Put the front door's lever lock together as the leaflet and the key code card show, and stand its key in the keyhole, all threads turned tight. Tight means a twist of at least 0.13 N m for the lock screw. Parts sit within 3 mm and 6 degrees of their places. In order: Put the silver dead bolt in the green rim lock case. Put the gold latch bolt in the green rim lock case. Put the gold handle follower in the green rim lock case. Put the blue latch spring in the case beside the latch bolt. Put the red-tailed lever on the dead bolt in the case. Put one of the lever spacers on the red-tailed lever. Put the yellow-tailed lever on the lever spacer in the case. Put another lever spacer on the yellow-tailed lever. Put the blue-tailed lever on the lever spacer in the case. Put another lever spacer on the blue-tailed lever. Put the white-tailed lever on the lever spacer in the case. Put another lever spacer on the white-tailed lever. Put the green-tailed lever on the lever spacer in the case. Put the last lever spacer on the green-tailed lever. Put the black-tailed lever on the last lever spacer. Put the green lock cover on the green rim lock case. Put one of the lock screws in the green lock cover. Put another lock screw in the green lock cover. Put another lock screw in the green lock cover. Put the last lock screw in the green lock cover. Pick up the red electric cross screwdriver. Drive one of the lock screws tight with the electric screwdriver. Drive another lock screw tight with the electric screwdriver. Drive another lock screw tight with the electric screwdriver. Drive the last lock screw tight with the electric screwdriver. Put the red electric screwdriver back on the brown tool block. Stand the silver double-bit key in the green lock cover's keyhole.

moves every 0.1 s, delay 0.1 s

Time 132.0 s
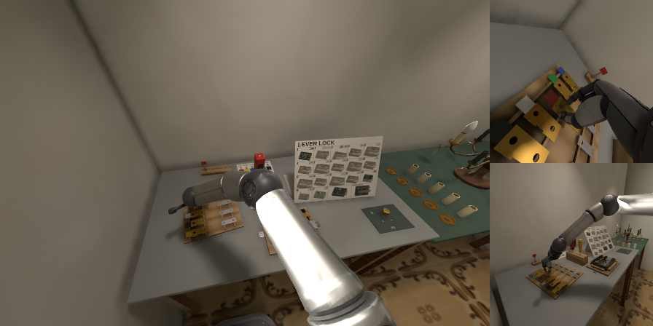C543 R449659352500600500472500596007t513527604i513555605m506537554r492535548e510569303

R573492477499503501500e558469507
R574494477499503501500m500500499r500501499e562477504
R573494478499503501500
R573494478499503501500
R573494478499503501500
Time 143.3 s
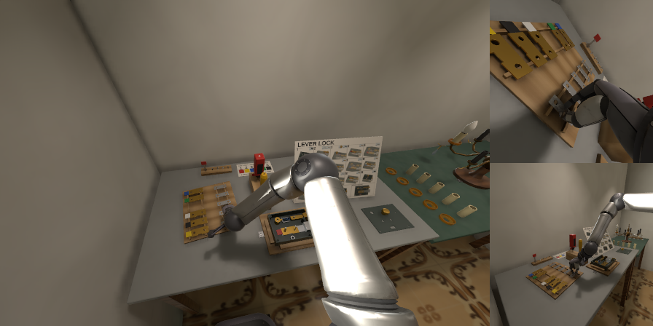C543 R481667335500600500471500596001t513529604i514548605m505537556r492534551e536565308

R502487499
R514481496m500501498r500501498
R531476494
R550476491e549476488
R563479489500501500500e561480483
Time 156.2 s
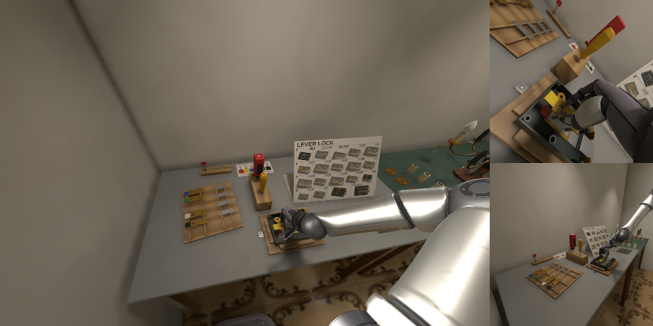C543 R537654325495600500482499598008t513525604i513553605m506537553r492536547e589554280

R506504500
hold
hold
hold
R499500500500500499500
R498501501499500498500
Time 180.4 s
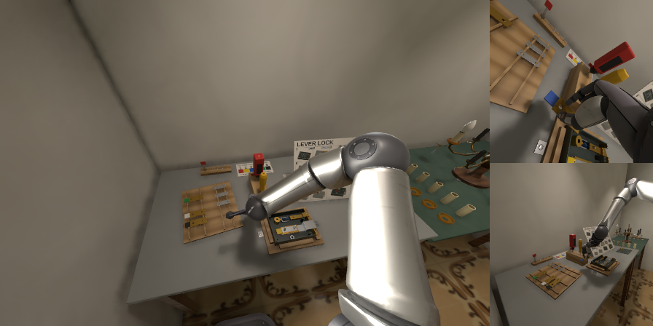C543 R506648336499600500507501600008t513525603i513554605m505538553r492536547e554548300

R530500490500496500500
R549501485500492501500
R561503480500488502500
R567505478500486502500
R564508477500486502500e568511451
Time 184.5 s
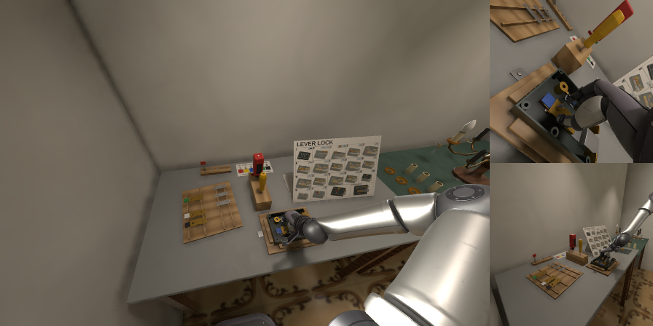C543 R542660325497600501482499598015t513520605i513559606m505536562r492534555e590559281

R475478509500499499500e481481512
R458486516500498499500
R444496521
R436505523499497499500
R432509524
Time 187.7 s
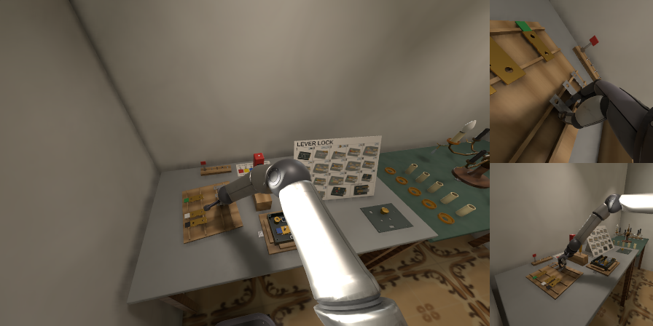C543 R474667360500600500471500596006t513526604i513552605m505537562r492534555e523568307

Ri500501500
Rt500506500i501495500
Rt500505500
Rt500505500i500495500
Rt500503499i500497499
Rt501509497i501491497m500500498r500500498
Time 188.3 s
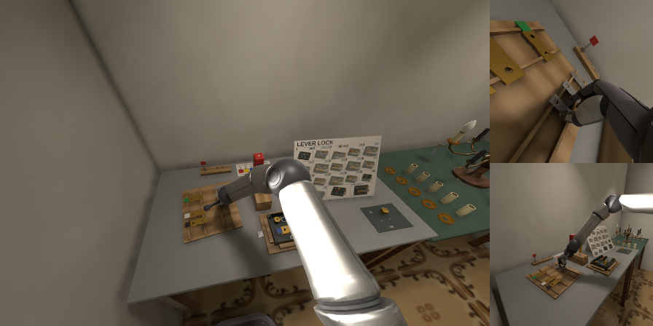C543 R474667360500600500471500596003t512528605i513552606m505537562r492534555e523568307

Rt501510497i502490497m500500497
Rt501509497i502491497r500500497
Rm500500497
Ri501491497m500500497r500500498
Rr500500498
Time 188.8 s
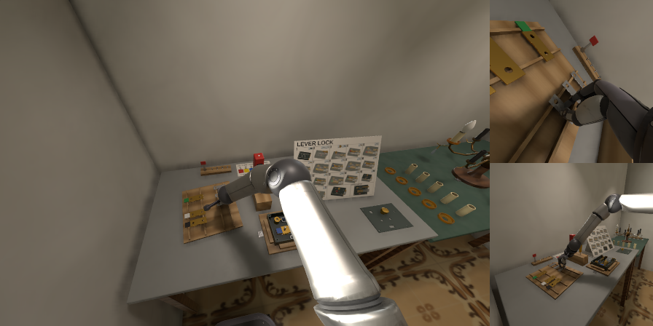C543 R474667360500600500471500596000t513531604i514549605m505537559r492534553e523568307

Rm500500497r500500498
R500498499
R500494499m500500498r500500498
R500490499m500500498r500500498
R506482496
R519475489
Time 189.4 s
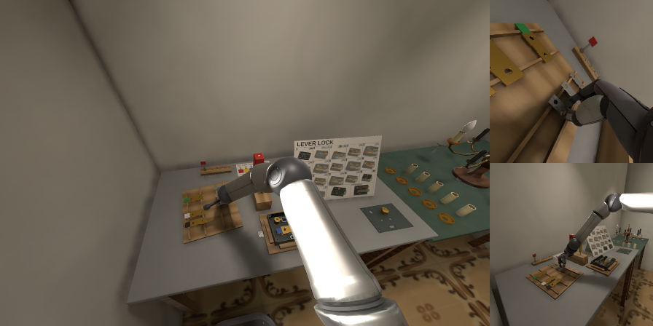C543 R474665359500600500471500596000t513531604i513549605m506537554r492534549e523567307

R535472479500502501500m500501498r500501499
R550475470500503502500e557470496
R559479465499504503500e569476492
R563483462499505504500
R566486464499505504500r500501499
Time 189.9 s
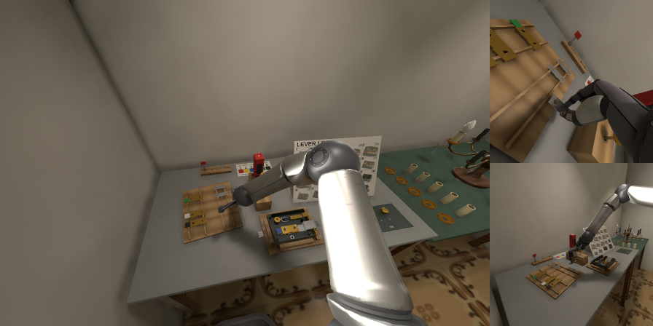C543 R492655349498600500474500597000t513531604i513549605m506538552r492535548e541555306

R567488467499505503500
R569491471499504503500
R569496472499504502500
R569502471e567505455
R569506470
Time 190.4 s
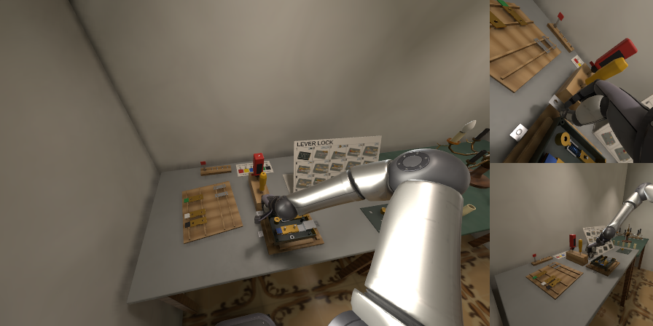C543 R522651336492600499481499598000t513531604i513549605m506538552r492536547e572551294

R561510472499501500500
R548513477
R531513485
R516508493
hold
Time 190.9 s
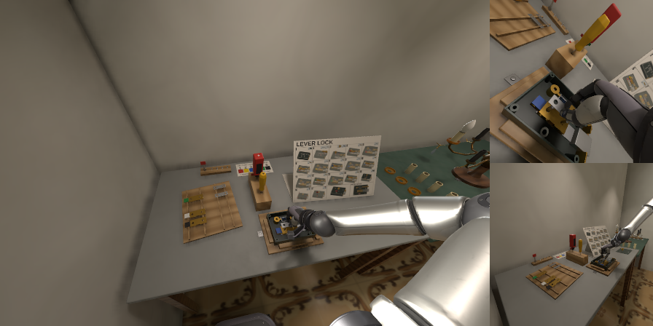C543 R544655326492600499482500598000t513531604i513549605m506538552r492536547e593556276

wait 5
R499500500
hold
hold
hold
R498500500
R498501499500501499500
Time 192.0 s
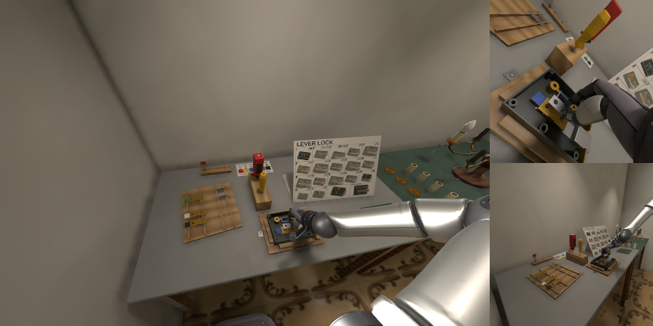C543 R545656326492600499482500598000t513531604i513549605m506538552r492536547e593556275

R497503499
R498505499500501499500
R498506499
R499507500
R499506500
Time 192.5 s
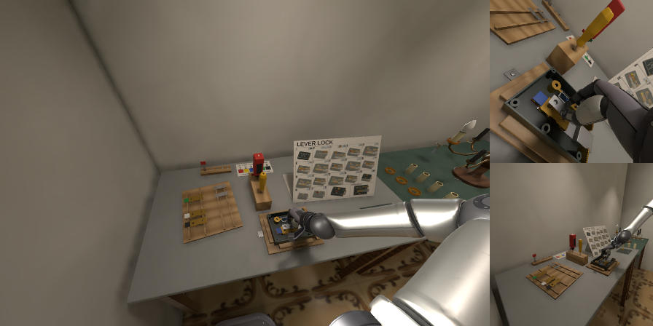C543 R545658326493600498483500599000t513531604i513549605m506538552r492536547e593558276

R499506500
R499506500
R499507500
R499507500
R499507500
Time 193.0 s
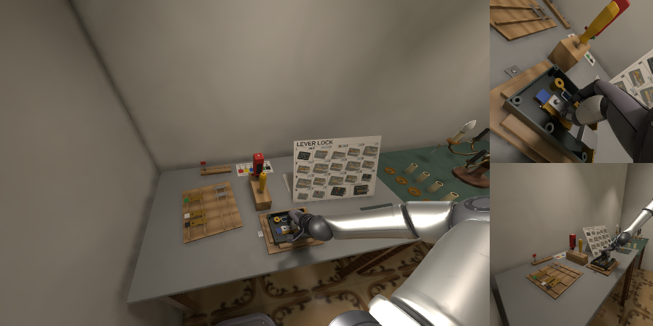C543 R545660326493600499483500599000t513531604i513549605m506538552r492536547e594561277

R499505499
hold
hold
hold
hold
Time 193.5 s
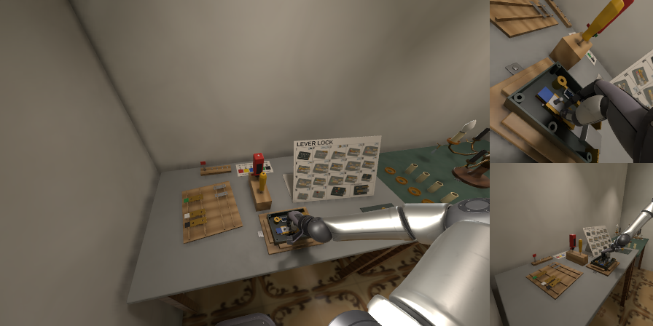C543 R545663326493600499483500599000t513531604i513549605m506538552r492536547e594563277

Rt501504498i501496498m500499502r500499502
Rt500496500i500504500m500499504r500499504
Rt500490500i499509500m500499508r500497506
Rt500489501i499510501m500499505r500498506
Rt500492501i499507501m500500503r500499505
Rt500497500i500502500m500500502
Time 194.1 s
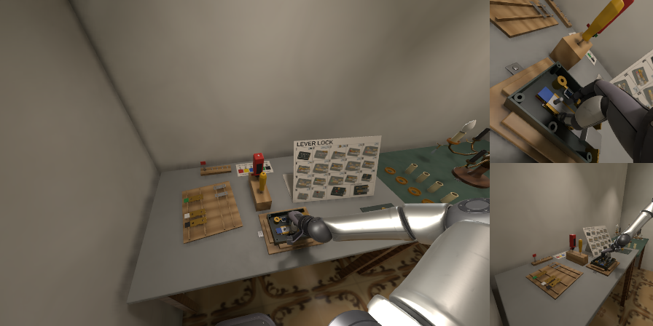C543 R545663326493600499483500599010t513523604i513556605m506536559r492533553e594563277

hold
R499498500
R499494500m500500502
R499488500e501493495
R499482500
R496479500
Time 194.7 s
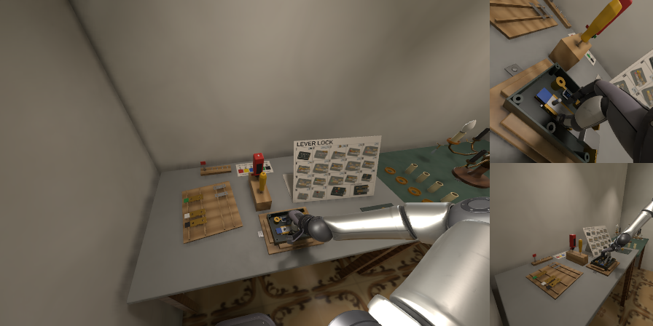C543 R545661326493600499483500599014t513521604i513558605m506536562r492533556e594561277

R482478503
R465479506500499499500
R447486509
R435493511501498498500
R428500512
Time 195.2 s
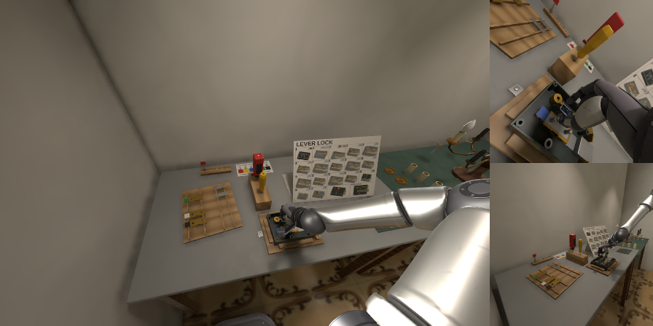C543 R535653328494600499483500599014t513521604i513558605m506536562r492533556e587554282

R425502512501497499500e439504546
R425504511500497499500e438506539
R425504511500497499500
R426504511501497499500
R426503511501496499500
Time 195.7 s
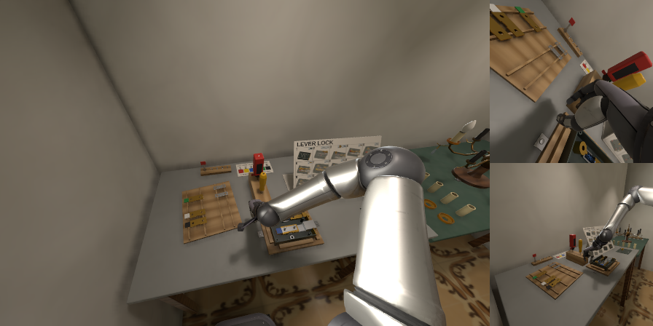C543 R504654333497600499479500598014t513521604i513558605m506536562r492533556e561555301

R427503511
R427503511501497499500e439514508
R427504511501497499500
R427505512501497499500
R427506512501497499500
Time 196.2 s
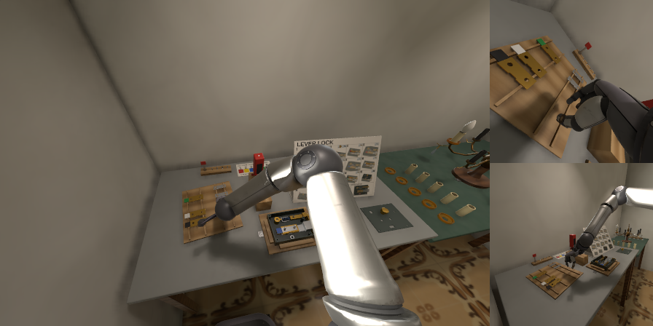C543 R473656339499600500475500597014t513521604i513558605m506536562r492533556e532559307

R430509511
R440513509500498500500
R455517507
R475513504
R490506502
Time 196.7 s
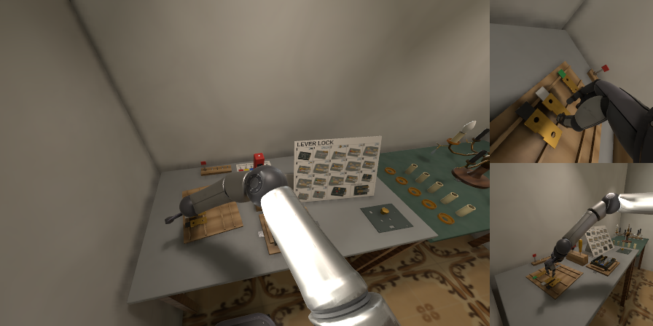C543 R446660343500600500472500596014t513521604i513558605m506536562r492533556e510571303

hold
R500499500501500500500
hold
hold
hold
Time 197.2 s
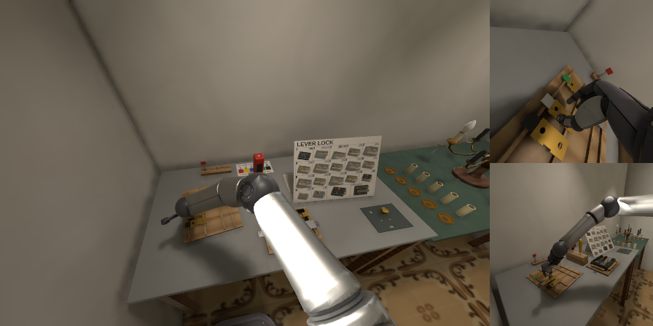C543 R442662344500600500471500596014t513521604i513558605m506536562r492533556e507574302

hold
R501499499
hold
R501500500
R501500500
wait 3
R500503499
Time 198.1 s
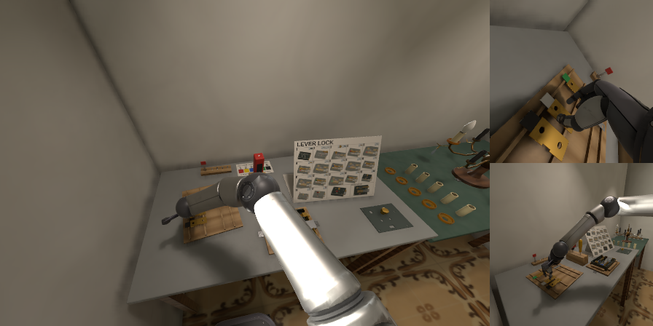C543 R442663344500600500471500596014t513521604i513558605m506536562r492533556e507574302

R500507498500499500500
R499509498
R499508499
R500506499
R500505499
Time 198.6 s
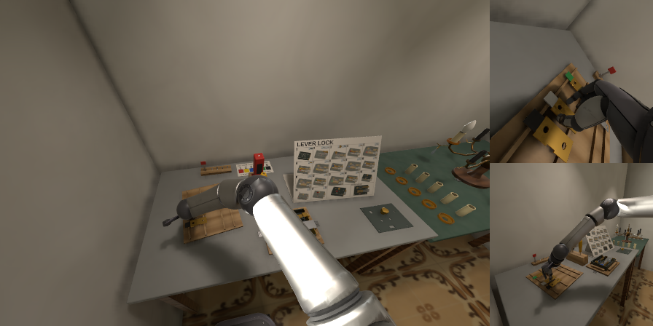C543 R442666344500600500470500596014t513521604i513558605m506536562r492533556e507576302

hold
hold
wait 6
Rt500504500i500496500
hold
Rt500504500i500498500
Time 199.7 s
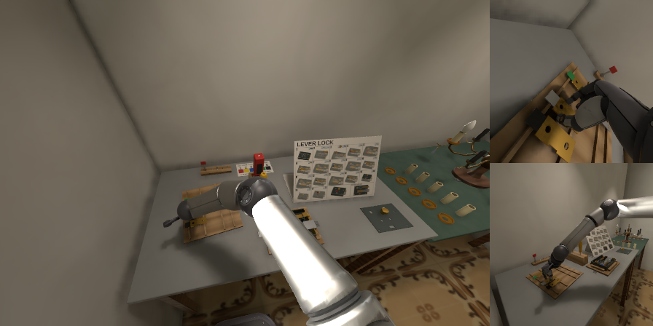C543 R442667344500600500470500596014t513520604i513558605m506536562r492533556e506577302

Ri500497499
R500500499t501507498i501493498m500500498r500500498
Rt501509498i501491498m500500497
Rr500500497
Rm500500497
Ri501492498m500500497r500500498
Rr500500498
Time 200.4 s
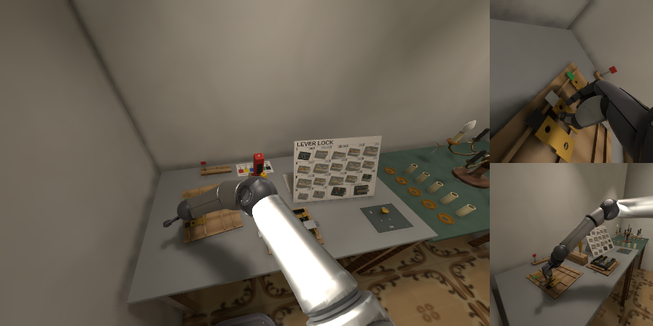C543 R442666344500600500470500596007t513525604i513554605m506536559r492533553e506577302

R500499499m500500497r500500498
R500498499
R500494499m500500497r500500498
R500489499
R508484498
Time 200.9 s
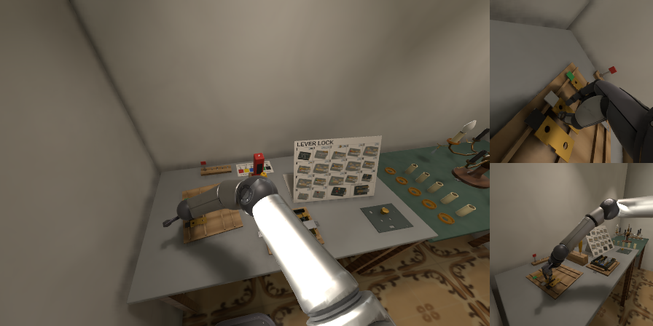C543 R442666344500600500470500596007t513525604i513553605m506536554r492534550e506576302

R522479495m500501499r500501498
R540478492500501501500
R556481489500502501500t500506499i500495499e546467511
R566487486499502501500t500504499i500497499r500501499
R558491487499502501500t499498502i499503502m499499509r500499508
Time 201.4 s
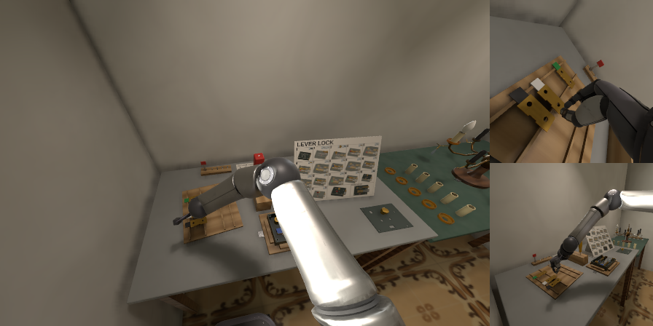C543 R457658341499600501472499596000t514533602i514545603m506537553r492534548e517565305

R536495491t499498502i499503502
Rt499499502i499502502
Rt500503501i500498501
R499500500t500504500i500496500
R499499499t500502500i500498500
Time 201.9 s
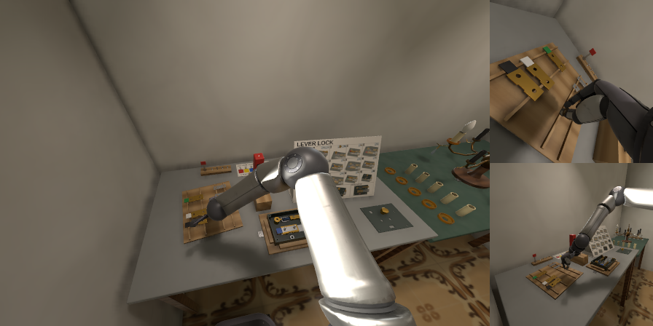C543 R469656339499600500473500596000t513533605i513547606m505536562r492533556e529560307

R490498501t500488500i499511500
R476496504500499500500t500486500i499512500
R456498509500498499500
R441503512
R441512511500497499500
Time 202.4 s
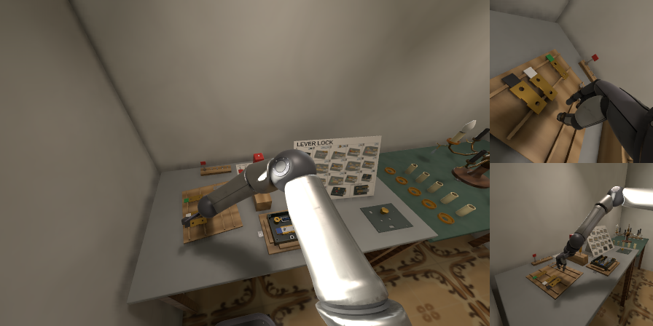C543 R461656340499600500472500596011t513523605i513556605m505536562r492533556e523561306

R452520508
R471519505
R486512502
hold
hold
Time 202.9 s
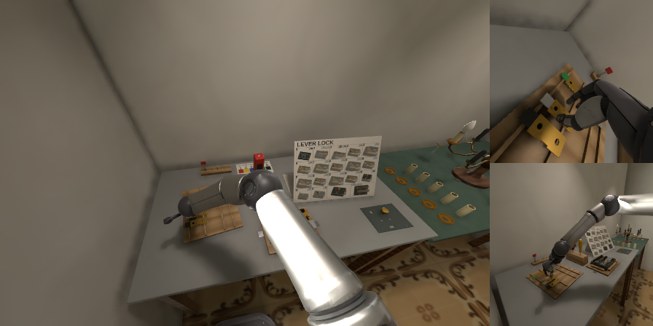C543 R443662344500600499470501595014t513521605i513558605m505536562r492533556e508572303

R500499499501500500500
hold
hold
R501504500
R501508500500499500500
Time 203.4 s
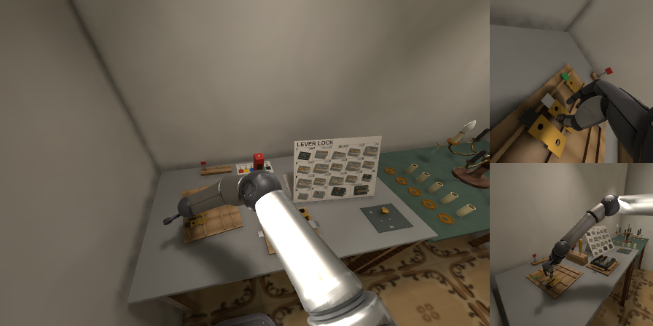C543 R443662344500600500470500595014t513521605i513558606m505536562r492533556e508573303

R501510500
R500509500
R500507499
R500505499
hold
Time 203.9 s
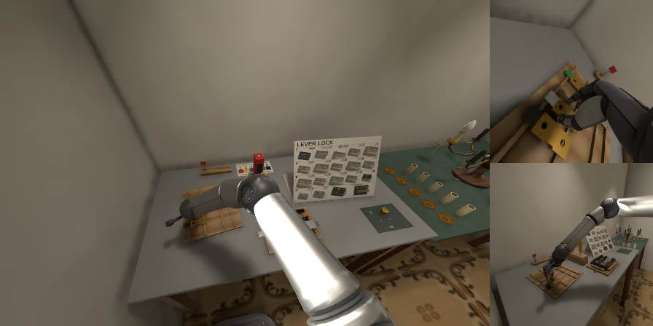C543 R444666344500600500469500595014t513521605i513558606m505536562r492533556e507575303

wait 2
Rt500506500i500499500
R500501499
Rt500502500
Rt500504499i500495499r500500499
Rt501509498i501490498m500500498r500500498
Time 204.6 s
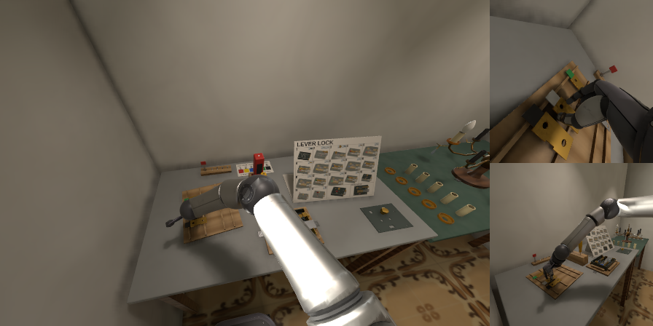C543 R443667344500600500469500595011t513523605i513558606m505536562r492533556e507576303

Rm500500497r500500497
Rt500509498i501492498
Ri501491497m500500497r500500498
Rt500508497r500500498
Rm500500497r500500498
R500500499r500500498
R500498499
R500494499m500500498r500500498
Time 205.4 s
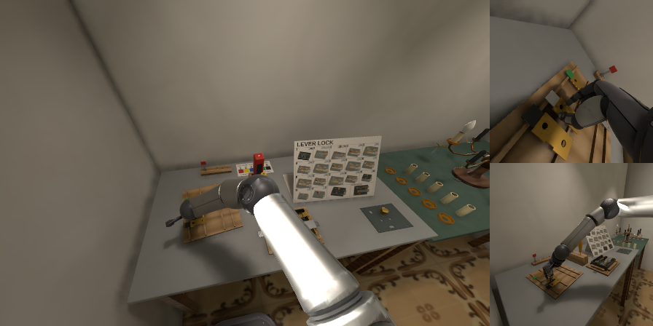C543 R443667345500600500469500595007t513526604i513554605m505536557r492534551e507576303

R500489500
R508483498
R522478495500501500500t501509498m500501498r500501499
R539478491e534468509
R555481489500502501500e546468510
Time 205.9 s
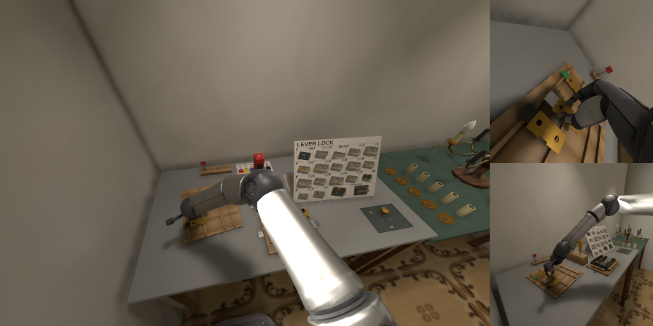C543 R446662344500600500469500595007t513525604i513554605m505537554r492534549e510571303

R564487486500502501500r500501499e553471508
R569490485500503501500e556475505
R570493484499503501500e557479501
R570494485499503501500e560484498
R570494485499504500500r499501499e561488494
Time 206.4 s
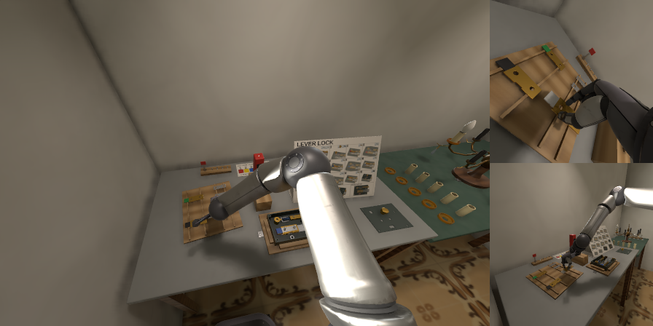C543 R473656339498600500473499596007t513525604i513554605m505537553r492535548e532558306

R570494485500504500500
R569494485500504501500
R569494485500503501500
R569494485499503501500
R569495485499503500500e563496464
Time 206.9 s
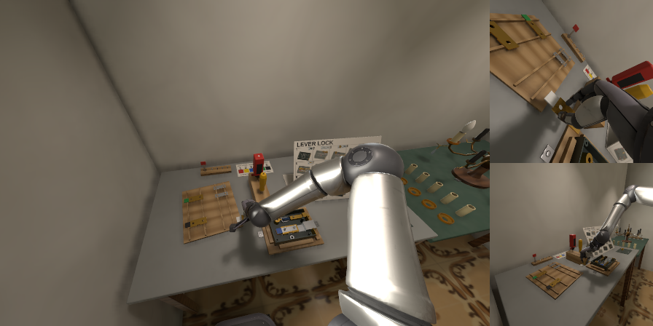C543 R504654333497600500478499598007t513525604i513554605m505537553r491536547e560554301

R569496485499503500500
R568499485500503500500
R560503486500502501500
R546510488
R530512492
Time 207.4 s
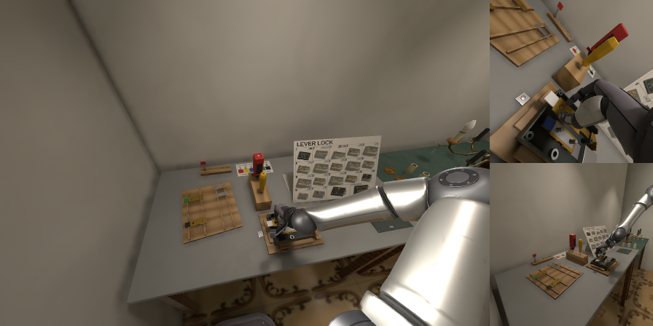C543 R531652327496600500482499598007t513525604i513554605m505537553r491536547e586553283

hold
R505503499
hold
hold
hold
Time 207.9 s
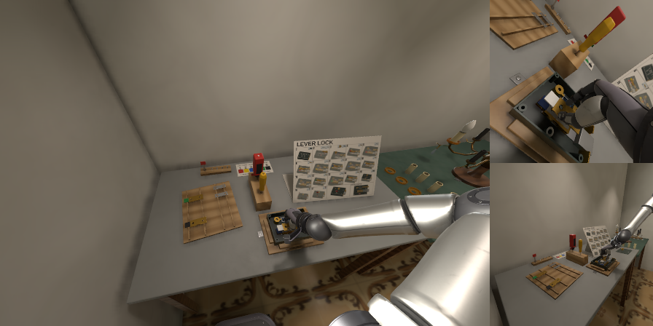C543 R542656325495600500482499598007t513525604i513554605m505537553r491536547e592556277

R499500501499501499500
R499502502498501499500
R498504502497500499500
R498505501
R499506500499500500500
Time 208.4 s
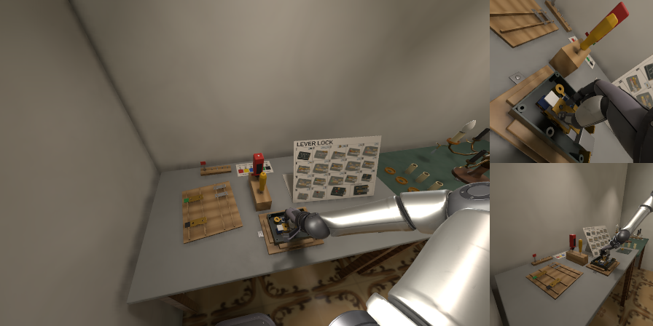C543 R542657325496600498483502599007t513525604i513554605m505537553r491536547e590555279

R499506499
R500506499
R500506499
R500507500
R499507500e504510500
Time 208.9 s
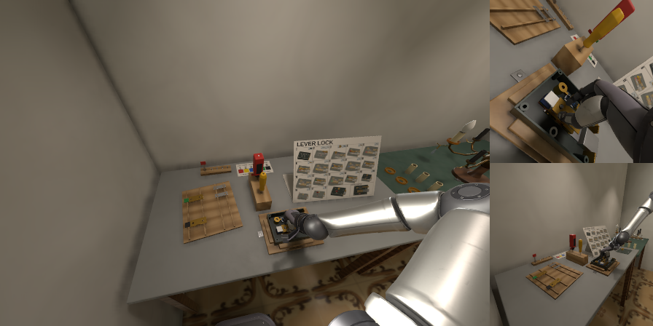C543 R542660325496600497483502598007t513526604i513554605m505537553r491536547e590557281

R499507500e504510500
R500505499e502508500
hold
hold
hold
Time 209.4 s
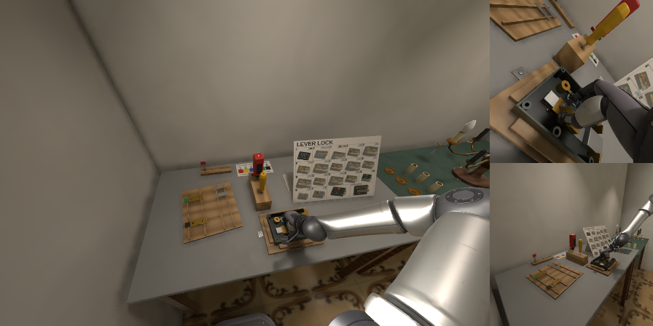C543 R542662325496600497483502598007t513525604i513554605m505537553r491536547e591561281

hold
Rt500505499i501495499m500500502r500499502
Rt500499500i501500500m500500504r501498505
Rt500495500i500504500m500499508r500499506
Rt499494500i499505500r500500506
Rt500495500i499505500r500499505
R498499500i499503501m500500502
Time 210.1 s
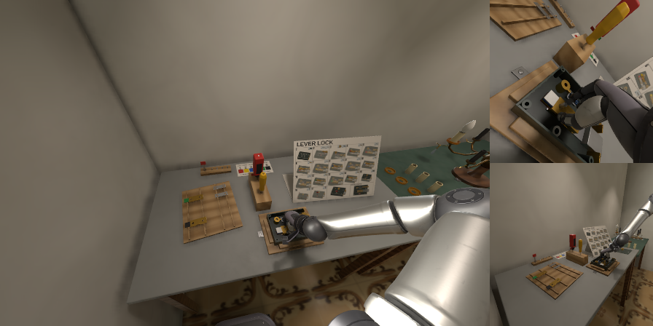C543 R542662325496600497483502599012t513522604i513557605m505536560r491535552e591561281

R498495500i500501500m500500502
R499490500i500499500
R499484500i500499500
R497480501
R486478507
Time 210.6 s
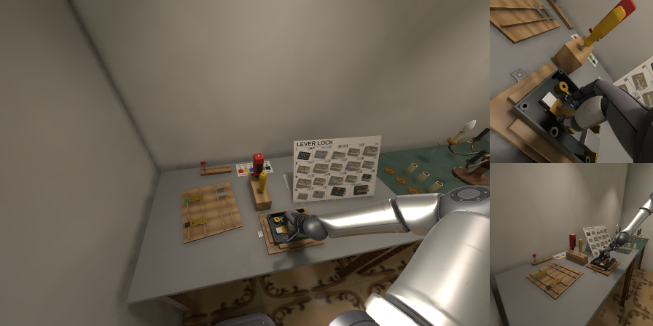C543 R542660325496600497483502599015t513520604i513559605m505536562r492533556e590558280

R474479514
R458484523501499499500
R447489529501498499500
R440491532501497499500e446493538
R438490533501497499500e443492533
